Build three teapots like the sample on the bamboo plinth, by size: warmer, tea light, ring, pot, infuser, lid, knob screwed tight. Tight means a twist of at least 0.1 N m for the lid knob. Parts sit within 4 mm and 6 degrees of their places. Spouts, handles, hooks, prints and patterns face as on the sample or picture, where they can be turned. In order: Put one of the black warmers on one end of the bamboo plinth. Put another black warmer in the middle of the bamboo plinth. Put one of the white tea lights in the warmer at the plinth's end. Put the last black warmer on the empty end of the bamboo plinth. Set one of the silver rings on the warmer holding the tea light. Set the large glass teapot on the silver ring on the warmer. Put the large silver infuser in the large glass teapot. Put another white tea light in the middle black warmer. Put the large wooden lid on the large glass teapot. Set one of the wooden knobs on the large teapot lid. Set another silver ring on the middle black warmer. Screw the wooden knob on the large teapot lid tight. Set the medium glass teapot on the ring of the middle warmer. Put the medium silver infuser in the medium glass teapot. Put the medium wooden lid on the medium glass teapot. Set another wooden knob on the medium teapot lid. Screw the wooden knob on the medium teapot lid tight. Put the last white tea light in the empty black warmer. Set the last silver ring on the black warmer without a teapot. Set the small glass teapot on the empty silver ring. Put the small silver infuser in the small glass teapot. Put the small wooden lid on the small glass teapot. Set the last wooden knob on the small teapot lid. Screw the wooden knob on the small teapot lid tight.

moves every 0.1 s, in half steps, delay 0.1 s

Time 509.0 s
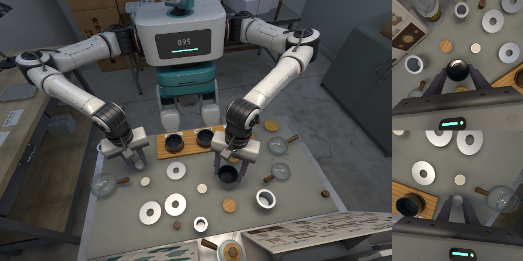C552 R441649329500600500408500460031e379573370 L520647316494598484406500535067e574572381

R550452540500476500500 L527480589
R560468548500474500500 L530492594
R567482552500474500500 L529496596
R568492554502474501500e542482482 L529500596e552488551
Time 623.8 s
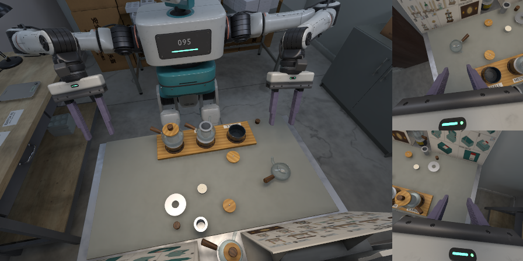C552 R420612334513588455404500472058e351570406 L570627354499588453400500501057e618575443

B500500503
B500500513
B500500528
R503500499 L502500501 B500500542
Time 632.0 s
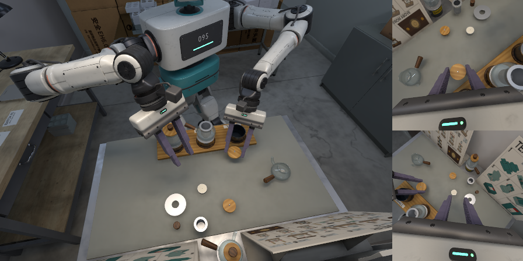C552 R486612310528592472429500429037e396569346 L528645337482588456407500538050e586570424

R479544406516506516500 L478410522500508500500e496450513
R477552410514506515500 L463420536500508500500
R480564420514506515500 L449440551502508501500
R483576431514506515500 L441464563502508501500
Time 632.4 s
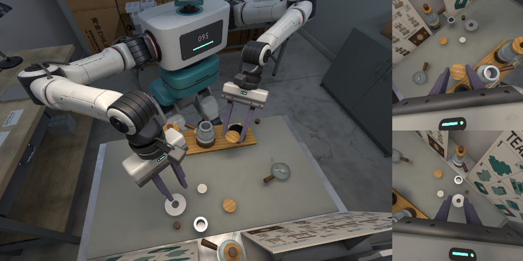C552 R481622290516597484426501432037e407566340 L523626342480588457410500543050e586560428

R486588449514506515500e563512475 L435482567500508500500
R489594469515504513500 L436494565500508500500
R494584485511504510500 L448506554502508501500
R497566495508504509500 L467518535502506501500
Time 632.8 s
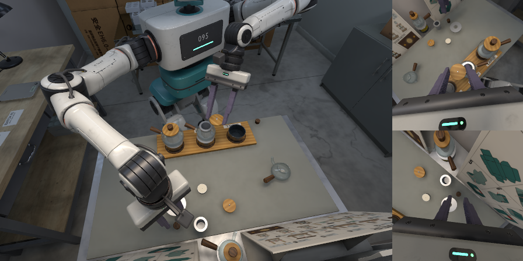C552 R478640279504600496424501435037e421570334 L510621356477588458412500548050e584554430

R500540500504502506500 L482518517
R499516502 L494510506
hold
hold
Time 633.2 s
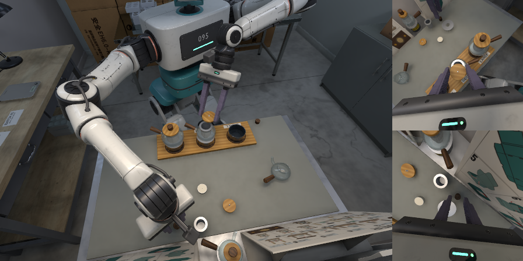C552 R477650279500600500423500437037e426573332 L505624361476588460414500551050e583553429

hold
L500500500
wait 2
R501516498 L496504492506500496500
R501532498 L492508487511500493500
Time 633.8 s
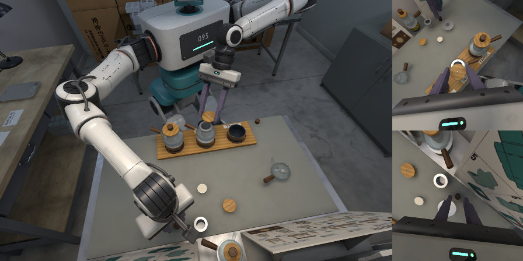C552 R477650279500600500423500437037e426573332 L505624361476588460414500551050e583554429

R500536500 L489512484516502491500
R499528502 L491514484516500491500
R500514500 L492512487513500492500
L493512489511500493500
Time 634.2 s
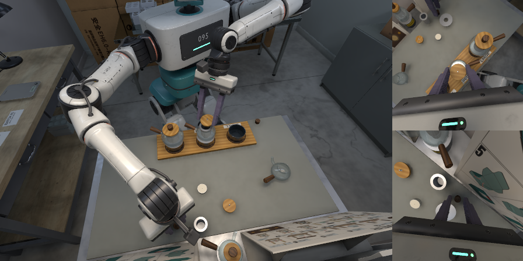C552 R478656279500600500423500437037e426576332 L503626358482593469414500551050e576554423

R500500500 L496512494
L497512497
L499510496
L497506495497500501500
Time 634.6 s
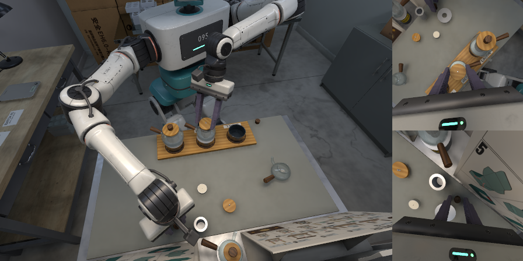C552 R477657279500600500423500437037e426576332 L502629356485595474414500551050e571556419

L499504497490500505500
L500502500484500509500
L501502503481500513500e535496527
L501504503481500513500
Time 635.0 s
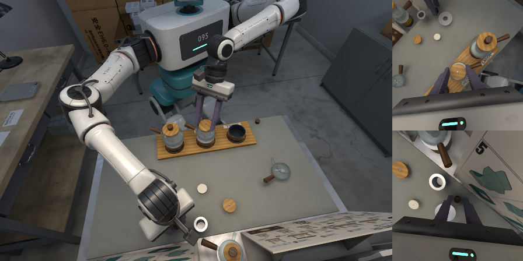C552 R477657279500600500423500437037e426576332 L502630356481593468414500551050e575556421

L501502503
L501500503497500503500
hold
hold
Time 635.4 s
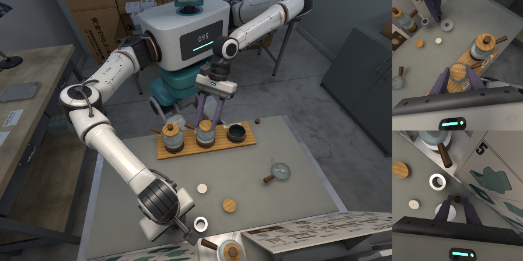C552 R477657279500600500423500437037e426576332 L502630356476588460414500551050e579556425

R500500500500500500478 L500500500501500498510
hold
hold
hold
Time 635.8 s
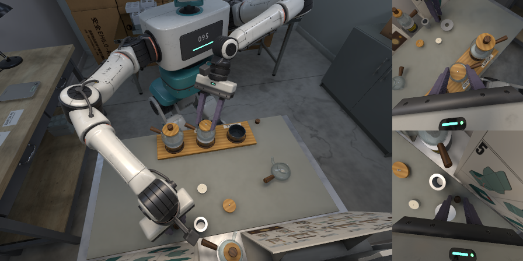C552 R477657279500600500423500437037e426576332 L502630356476588460414500551050e579556424

hold
hold
hold
R500500500500500500493
R500500500500500500504
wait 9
R500482500500496500500 L500486500497502501500
R502460501500490500500 L498472499497504503500
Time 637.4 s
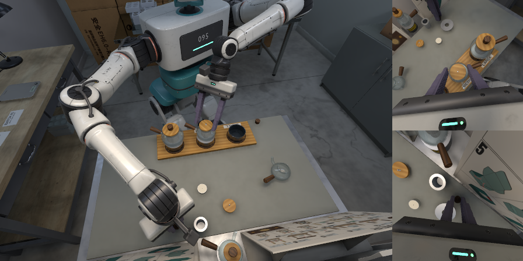C552 R477657279500600500423500437020e426576332 L502630356476588460414500551060e579556424

R501436503500480500500 L499470497492512506500
R500422506500472500500e496464507 L501476496487520508503
R504416514500468500500 L506482496483524513500
R507416523499466502500 L508482494482528515500
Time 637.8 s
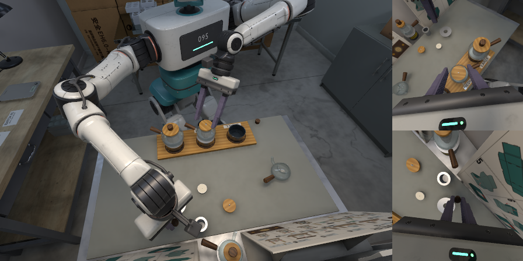C552 R478644279501600500432500426020e425571333 L502625356469585457419500558060e584557428

R512422540501464503500 L512486496482528517500
R514432553502464501500 L514490496482528517500
R518446565502466501500 L514492496484530518500
R521460575502466501500 L515494494485530520500
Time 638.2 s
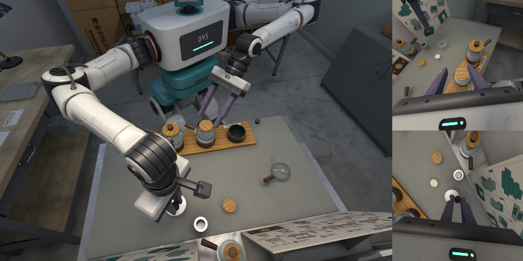C552 R480627287500600499454500411020e422565335 L504621355450574454433500574063e595568435

R523472582502466501500 L514496496487530521500
R524478586502466501500 L515498499487530521500
R524484586502466501500 L513500500487528521500
R524488586503466499500e492488506 L513504500489528521500
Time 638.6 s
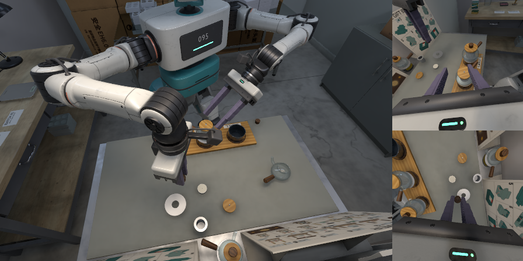C552 R485620305500600499479499402020e418562337 L507620354430560461451499587063e601586439

R524492586503466499500e496486505 L510508501490530522500
R525494589503466499500 L506512502490530524500
R525498589502466501500 L503514505492530525500
R526498587502466501500 L500516506494530523500
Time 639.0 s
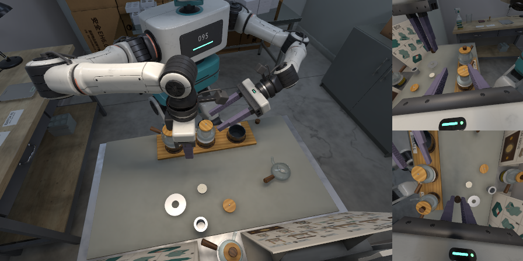C552 R490618324500600499505499400020e417560338 L510622354414543474471500596063e599603440

R526500587502464501500 L498516506494528523500
R524502586502466501500 L498516506496528524500
R523504584501468498500e525482502 L499516508499528523500
R521508577503470499500 L497516508499526521500
